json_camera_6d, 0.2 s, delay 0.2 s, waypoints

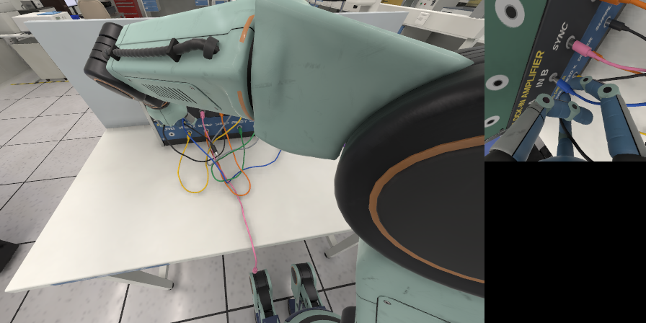R -182 -133 485, -5 2 100, 7 100 -2, 27, tips 0 29 108, 16 8 146, -15 9 146. Base. Head -9 49. Camera 1276, 0 -66 -75
{"arm": {"position": [-0.182, -0.133, 0.485], "rotation": [0.996, -0.072, 0.052, 0.073, 0.997, -0.016], "gripper": 0.027, "thumb": [0.000, 0.029, 0.108], "index": [0.016, 0.008, 0.146], "middle": [-0.015, 0.009, 0.146]}, "base": [0.000, 0.000, 0.000], "head": [-0.150, 0.851]}

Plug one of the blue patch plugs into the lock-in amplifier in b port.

{"arm": {"position": [-0.180, -0.128, 0.483], "rotation": [0.989, -0.111, 0.094, 0.120, 0.988, -0.099], "gripper": 0.027, "thumb": [0.000, 0.029, 0.109], "index": [0.015, 0.007, 0.146], "middle": [-0.015, 0.009, 0.146]}, "base": [0.000, 0.000, 0.000], "head": [-0.153, 0.851]}
